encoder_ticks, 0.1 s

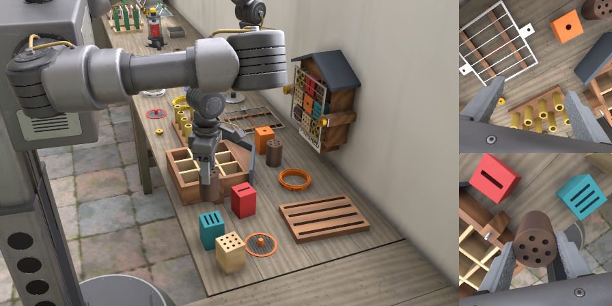R joints 98 18 -113 129 -69 -7 42, 382 -140 957, 0 0 -100, -41 -91 -1, 50. L joints 112 24 -125 84 -66 23 110, 599 262 1047, 0 0 -100, -61 -79 0, 76. Torso joints 802. Base. Camera 231 -1013 1585, 19 82 -54, 97 -23 0
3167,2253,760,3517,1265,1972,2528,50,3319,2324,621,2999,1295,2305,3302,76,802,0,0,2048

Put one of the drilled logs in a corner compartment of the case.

3217,2225,802,3478,1254,2059,2527,41,3318,2324,620,2996,1296,2306,3300,76,802,0,0,2048
